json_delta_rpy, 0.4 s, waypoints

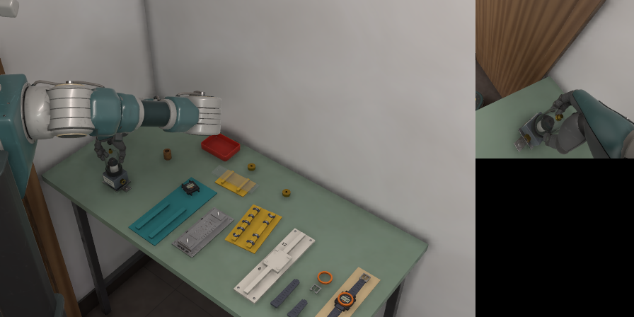R 455 -153 905, -2 1 -100, 39 92 0, 39, tips 15 20 124, 24 75 125, 6 72 125, -10 43 56, -22 42 51. Base. Camera -1029 -466 2241, 73 -3 -68, -6 -100 -2

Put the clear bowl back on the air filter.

{"arm": {"position": {"x": -2.2, "y": -0.3, "z": -1.6}, "rotation": {"roll": 0.1, "pitch": 0.1, "yaw": -32.9}, "grip": 0.25, "thumb": {"thumb_x": 3.4, "thumb_y": 31.1, "thumb_z": -9.1}, "index": {"index_x": -2.2, "index_y": -17.9, "index_z": -4.0}, "middle": {"middle_x": 0.1, "middle_y": -12.6, "middle_z": -3.4}, "ring": {"ring_x": -0.1, "ring_y": 0.3, "ring_z": -0.4}, "little": {"little_x": 0.7, "little_y": -0.9, "little_z": 0.7}}, "base": {"forward": 0.2, "left": -0.1, "turn_left": 0.0}}
